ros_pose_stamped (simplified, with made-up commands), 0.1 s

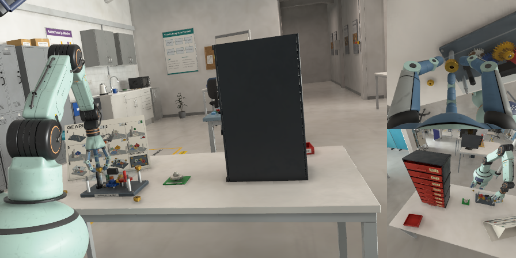R 394 349 91, 0 -1 -100, -50 -87 1, 37, tips 0 -27 146, 23 13 146, -24 14 146. Base. Camera -524 -1008 472, 75 64 -16, 63 -77 -12
pose: {position: {x: 0.3937, y: 0.3495, z: 0.0906}, orientation: {x: 0.966, y: -0.259, z: 0.001, w: 0.006}}
gripper: {position: 0.0371}
thumb: {thumb_x: 0.0000, thumb_y: -0.0265, thumb_z: 0.1463}
index: {index_x: 0.0226, index_y: 0.0131, index_z: 0.1461}
middle: {middle_x: -0.0235, middle_y: 0.0135, middle_z: 0.1461}
base: {forward: 0.0000, left: 0.0000, turn_left: 0.000}

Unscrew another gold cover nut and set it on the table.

pose: {position: {x: 0.3937, y: 0.3495, z: 0.0907}, orientation: {x: 0.966, y: -0.258, z: 0.001, w: 0.006}}
gripper: {position: 0.0298}
thumb: {thumb_x: 0.0000, thumb_y: -0.0225, thumb_z: 0.1463}
index: {index_x: 0.0196, index_y: 0.0110, index_z: 0.1461}
middle: {middle_x: -0.0205, middle_y: 0.0115, middle_z: 0.1461}
base: {forward: -0.0001, left: -0.0001, turn_left: 0.000}
